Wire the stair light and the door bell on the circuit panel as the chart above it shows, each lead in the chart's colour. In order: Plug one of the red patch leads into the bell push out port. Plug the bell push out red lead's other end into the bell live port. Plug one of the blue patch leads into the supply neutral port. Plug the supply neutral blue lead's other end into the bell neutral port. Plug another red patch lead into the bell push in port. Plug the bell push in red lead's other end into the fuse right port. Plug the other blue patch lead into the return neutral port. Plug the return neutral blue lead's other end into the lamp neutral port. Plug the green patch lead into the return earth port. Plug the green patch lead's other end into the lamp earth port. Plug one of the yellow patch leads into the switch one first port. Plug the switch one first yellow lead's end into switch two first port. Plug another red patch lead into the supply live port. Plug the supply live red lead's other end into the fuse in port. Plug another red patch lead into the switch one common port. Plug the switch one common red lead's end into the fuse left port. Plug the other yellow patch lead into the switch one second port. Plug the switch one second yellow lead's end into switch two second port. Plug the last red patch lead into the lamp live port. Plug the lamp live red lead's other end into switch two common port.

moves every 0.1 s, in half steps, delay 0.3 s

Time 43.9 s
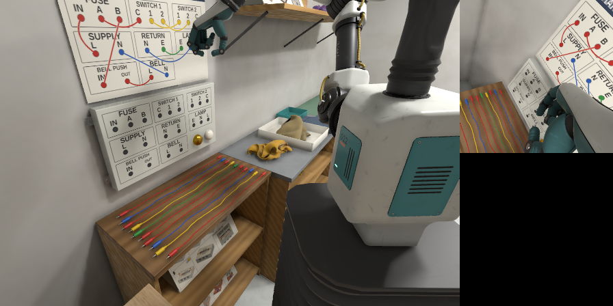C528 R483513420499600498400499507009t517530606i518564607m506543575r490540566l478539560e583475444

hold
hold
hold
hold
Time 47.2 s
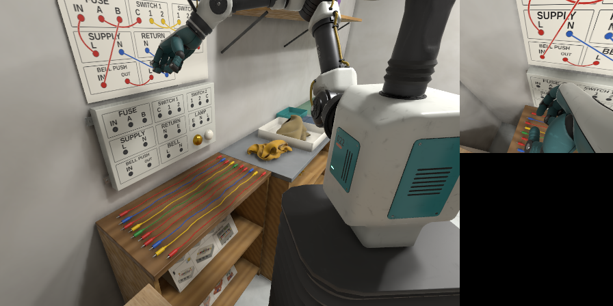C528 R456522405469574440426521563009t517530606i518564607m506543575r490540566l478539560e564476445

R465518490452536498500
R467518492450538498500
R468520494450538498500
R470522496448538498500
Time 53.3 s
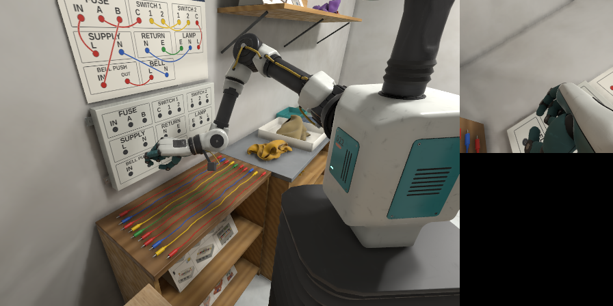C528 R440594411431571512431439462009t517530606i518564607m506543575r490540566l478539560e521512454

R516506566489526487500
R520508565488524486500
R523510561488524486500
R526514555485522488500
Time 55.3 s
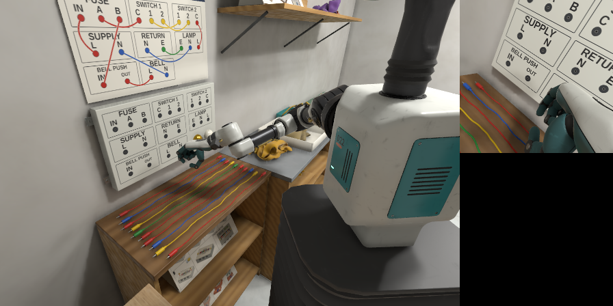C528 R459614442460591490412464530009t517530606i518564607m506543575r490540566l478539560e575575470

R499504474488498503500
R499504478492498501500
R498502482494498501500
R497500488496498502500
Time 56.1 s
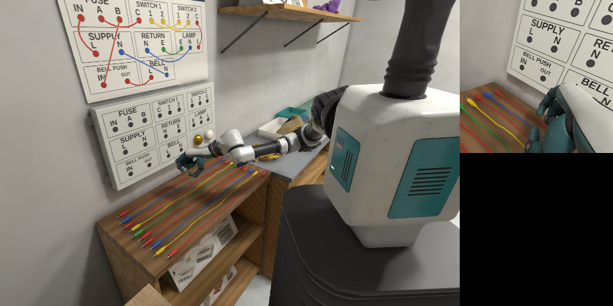C528 R459617433457587474412466533009t517530606i518564607m506543575r490540566l478539560e579592460

hold
R498500496
hold
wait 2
R486498486492506499500
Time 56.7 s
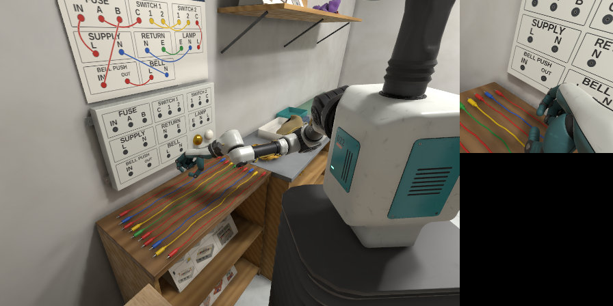C528 R459618432457586474412466533009t517530606i518564607m506543575r490540566l478539560e579593459

R469498470486512496500
R452500450481516492500
R443500441481518488500
R427506433478520485500
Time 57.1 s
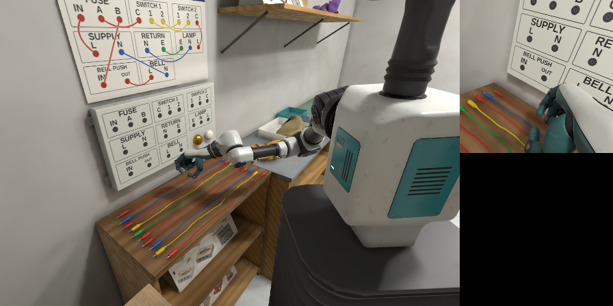C528 R457618431457586472413468536009t517530606i518564607m506543575r490540566l478539560e578596457

R412516427478520483500
R399532432480518484500
R393552449484516484500
R398570476489512489500
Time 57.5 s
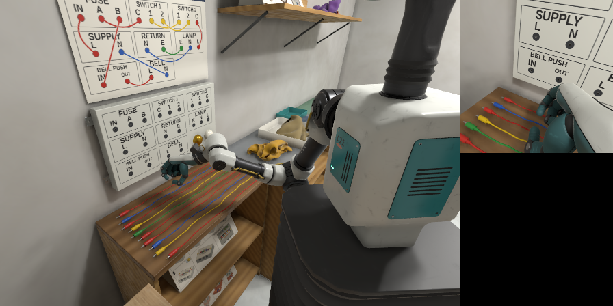C528 R445619419460584465416482551009t517530606i518564607m506543575r490540566l478539560e561617428

R411580500495508493500
R432576516498504498500
R453562523
R471542521
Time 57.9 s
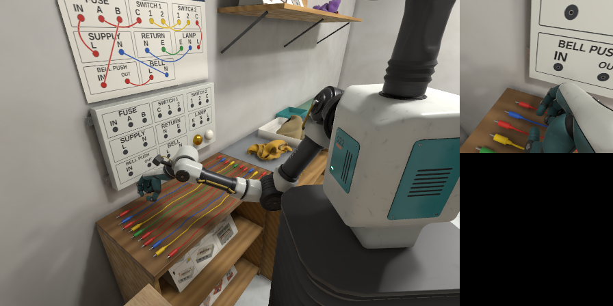C528 R423631410465584459420496560009t517530606i518564607m506543575r490540566l478539560e538617405

R488518513
R499502506
hold
hold
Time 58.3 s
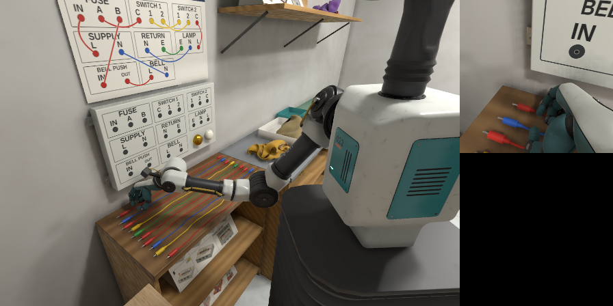C528 R414643413466584458420497560009t517530606i518564607m506543575r490540566l478539560e530613404

hold
hold
R504496500
R504496502
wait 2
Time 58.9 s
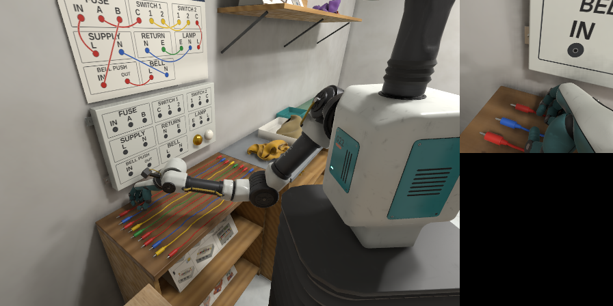C528 R414643414465584459421497561009t517530606i518564607m506543575r490540566l478539560e530613404

hold
R480502498
R462510498
R454520497
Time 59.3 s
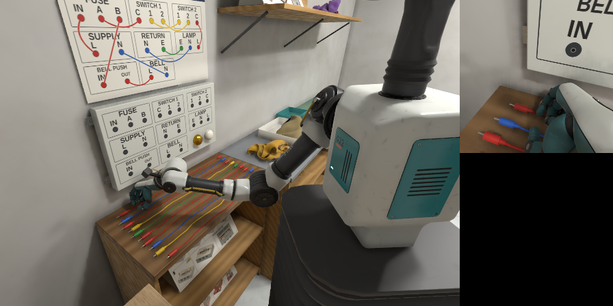C528 R414643414465584459421497561009t517530606i518564607m506543575r490540566l478539560e530613405

R459526493
R471522487
R482512482
R489502487
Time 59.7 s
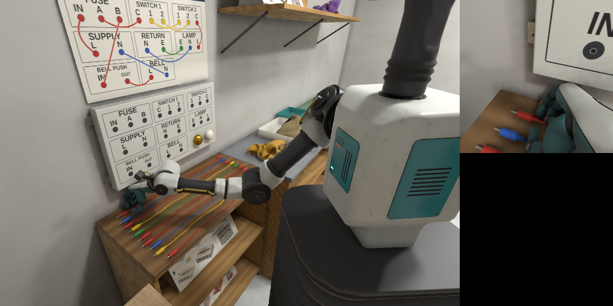C528 R406647414465584459421497561009t517530606i518564607m506543575r490540566l478539560e522608403

Ri500502501
hold
R500498498500500500500t501500500
hold
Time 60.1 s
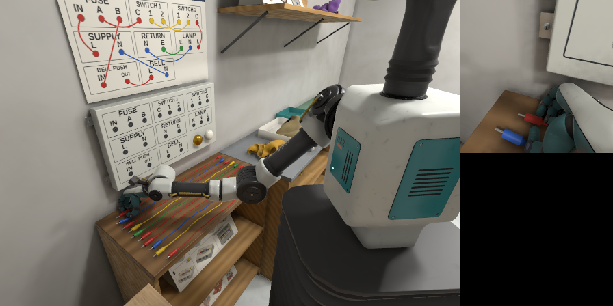C528 R403649412465584459421497561009t517530606i518563607m506543575r490540566l478539560e519606401

Ri500502500
hold
R498498498i500503500
Rt499505500i500496500
hold
Ri501495500
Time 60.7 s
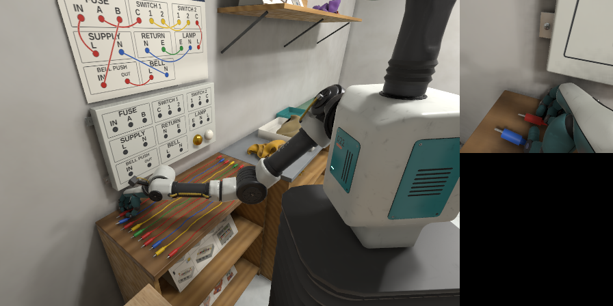C528 R403649412464584459421496561009t518530606i518564608m506543574r490540566l478539560e519606401

Rt500503500i501495500
Ri501495500
Rt500498500i500499500
Rt500501498i500497498m500500499r500500499l501500499
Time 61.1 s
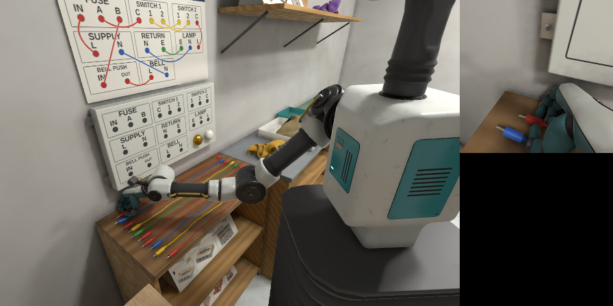C528 R403649412464584459421496561003t517533606i518560608m506543574r490540566l478539560e518606401

Rt500504498i501494497m500500497r500500497l501500497
R504498498t500506498i501493497
Rt500506498m500500497r500500497l501500497
R509490495m500500497r500500497l501500497
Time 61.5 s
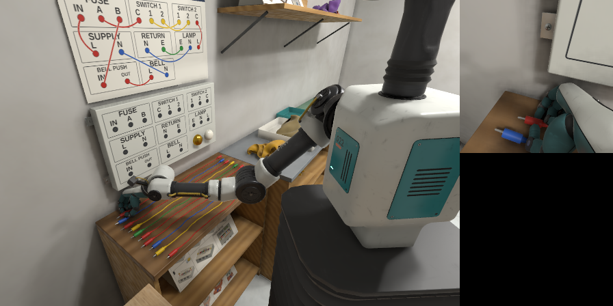C528 R403649412465584459421497561002t518533606i519558608m506543574r490540566l479539560e519606401

R516476488t500506497i501494497m500500497r500500497
R529458475m500500497r500500497l500500498
R547446463t500507497m500500497r500500497l500500498
R559428459
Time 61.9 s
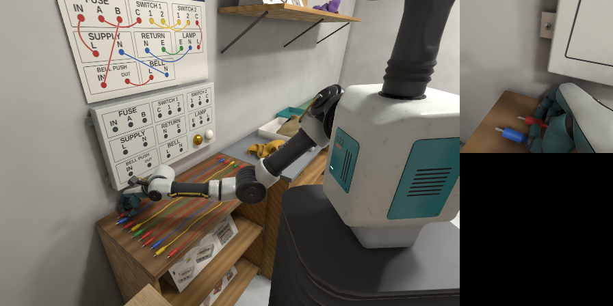C528 R403649412465584459421497561000t518534606i519556608m506543570r490540562l479539556e519606401

R563404463m500500497r500501498l500501498
R562382471500500500500
R561374479498504500500
R563374493498516498500m500501498r500501499l500501499
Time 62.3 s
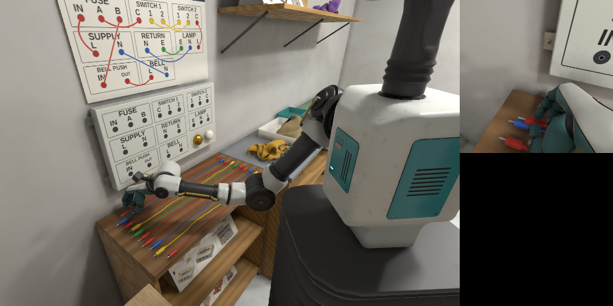C528 R413637405464584459421496561000t517535606i519556608m506543567r490539559l479539553e529613397

R566380508496530496500
R562400523495544493500
R550430536495554493500m500501499r499501499l500501499
R537458543495558493500
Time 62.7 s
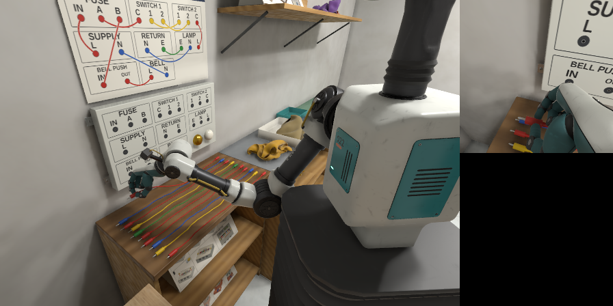C528 R424616402462584461424497565000t517535606i519556608m506544564r490540558l479541552e531615394

R527478543497560494500
R521490545497560494500r500502499
R519498541499560494500
R518506536501560494500
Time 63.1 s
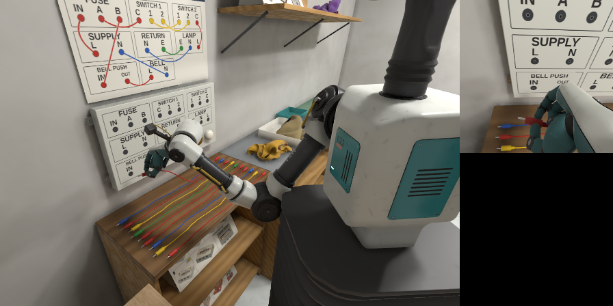C528 R434601409454584472451502587001t517535606i519556608m506545563r490542556l478542551e529613388

R516512532500560496500
R515516530502560496500
R513520526502560498500t501505497i501494497
R507524523504560498500t501505498i501495498
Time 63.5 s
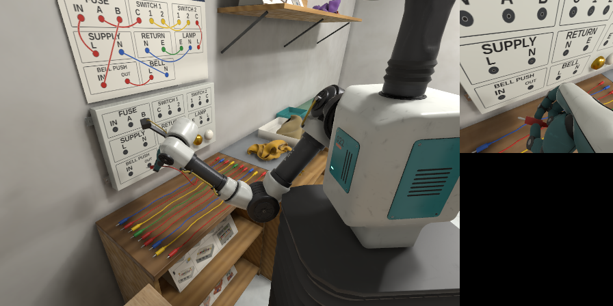C528 R438602418450586491491505599001t517535606i519556608m506545563r490543556l478542551e525610385

R503528525506560499500t501503499i501497499m500500501r500500501
R488528531506552499500m500499502r500499502l501499502
R469530539504542498500m500499503
R459526541502528498500i500496498r500499502
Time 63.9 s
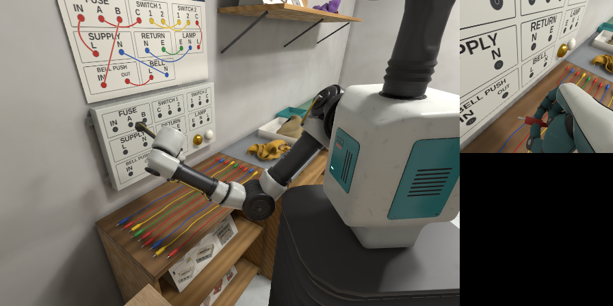C528 R440607425452587513533504594001t518534606i519556608m506545563r490543556l478542551e522608385

R457516537t500504498
R471508525t500505498i500495497r499500500
R487500511i501494497m500501498r500501498l500500499
Rt500506498
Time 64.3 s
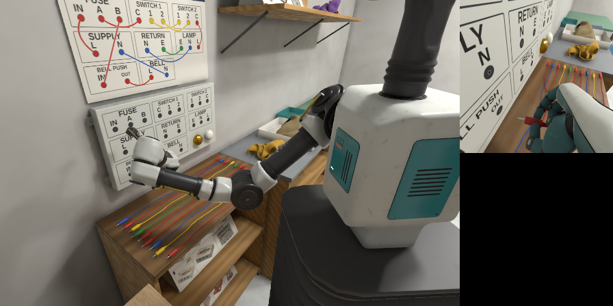C528 R434614435460587531561500579001t518534606i519556608m506544565r490542558l479541553e511599391

Rr500501498
Rt501506497m500500499l500501499
hold
hold
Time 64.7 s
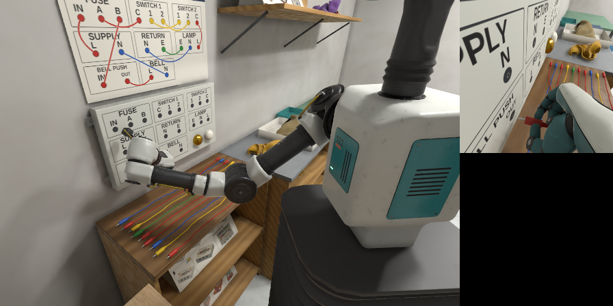C528 R431615437460587530561500579001t517534606i519556608m506545564r490543557l478541552e510598392

hold
R500494496
hold
hold
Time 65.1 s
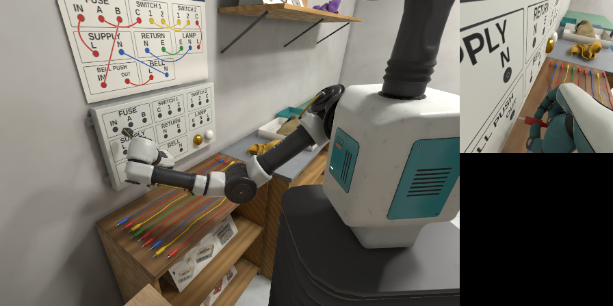C528 R431615437460587530561500579001t518534606i518556608m506545563r490543556l478542551e510598392

hold
R498496500502506502500
R496496504502510504500
R494496503502508502500
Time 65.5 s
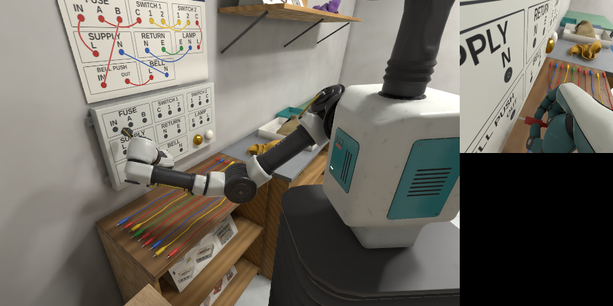C528 R431614437460587530561500580001t518534606i518556608m506545563r490543556l478542551e510598392

R493498505
R496496504
R496496504
R498496502500500502500
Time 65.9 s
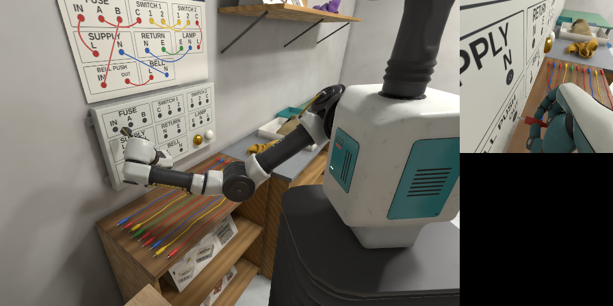C528 R430614437460586533564500577001t518534606i518556608m506545563r490543556l478542551e508596392

R498496502
hold
hold
Rt501507497i502493496
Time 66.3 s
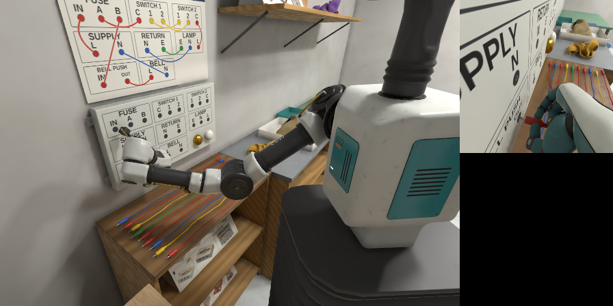C528 R428614438460586533565500576001t518535606i518556608m506545563r490543556l478542551e507595392

hold
Ri501493496
R500496500498500498500t501511495i501489493m500500501r500500501
R498494502496498498500t502517491i503484489l501499501
